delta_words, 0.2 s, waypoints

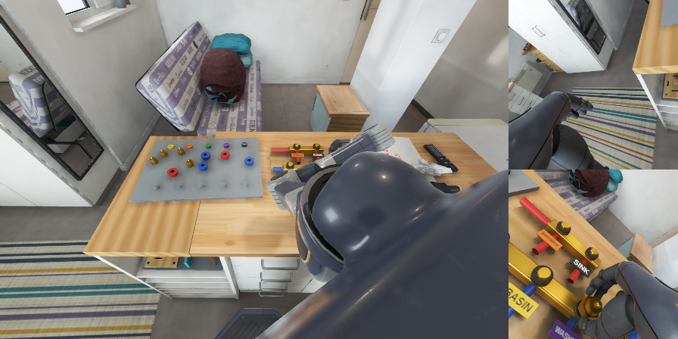R 328 561 549, 1 100 -1, -11 1 99, 31, tips 15 24 125, 24 70 126, 6 70 125, -10 40 65, -21 40 58. L -508 485 -36, 0 100 0, 71 0 -71, 96, tips 15 12 123, 21 -106 124, 4 -106 125, -13 -107 122, -28 -104 102. Base. Head -45 48. Camera 1551, 0 74 67, 100 0 0

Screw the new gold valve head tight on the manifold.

R near 1 ccw 23 close 8t500505499i500496500m500497500r500500502l500500501 L right 0 tipaway 0 B500500500
